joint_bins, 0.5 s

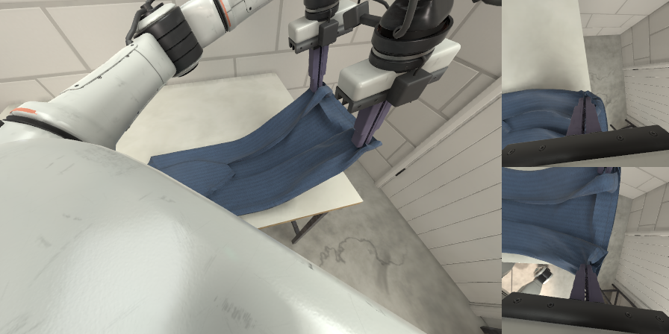R joints 120 8 -103 86 -73 91 29, 471 -28 218, 20 -19 -96, 69 -67 27, 3. L joints 94 20 -69 59 83 -95 -96, 632 124 215, 20 -18 -96, 68 -68 27, 4. Torso joints 312. Base. Head 32 54. Camera 132 38 471, 50 30 -81, 52 -85 0

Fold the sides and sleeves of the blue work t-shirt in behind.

149 120 134 115 128 150 120 9 141 130 143 128 130 128 129 0 128 128 128 128 128 128
